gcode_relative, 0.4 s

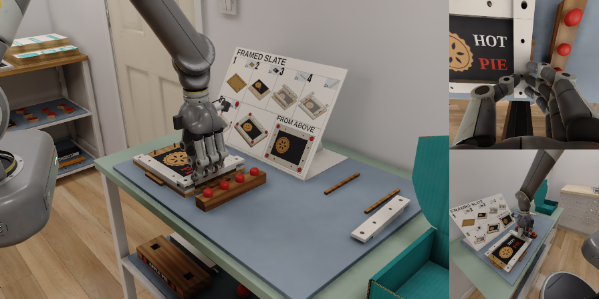R 470 246 73, 0 -1 -100, 42 -91 1, 8, tips 0 -20 176, 30 12 178, 0 12 178, -30 12 178. Base. Camera 298 -665 563, 22 87 -43, 96 -27 -4

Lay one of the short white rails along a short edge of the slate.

G91 G1 X0.8 Y-1.7 Z-5.7 A0.0 B0.0 C0.0 S0.0
